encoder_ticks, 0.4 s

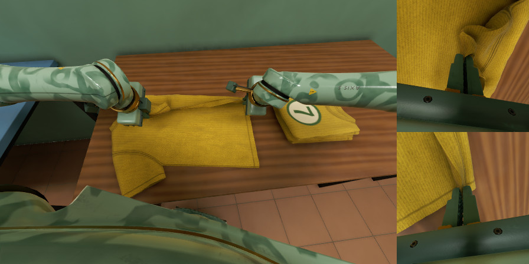R joints 107 28 -108 110 -152 77 -28, 581 -68 31, 56 11 -82, 80 17 57, 4. L joints 87 66 -83 143 93 -110 34, 427 258 43, 36 9 -93, 91 19 37, 2. Torso joints 207. Base. Head 14 60. Camera 191 16 423, 48 12 -87, 24 -97 0
3263,2361,817,3296,317,2926,1731,4,3036,2795,1106,3673,3103,795,2437,2,207,0,0,2048,2207,2730

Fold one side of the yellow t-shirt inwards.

3256,2365,811,3308,284,2927,1752,3,3008,2794,1094,3681,3051,804,2445,2,207,0,0,2048,2205,2730
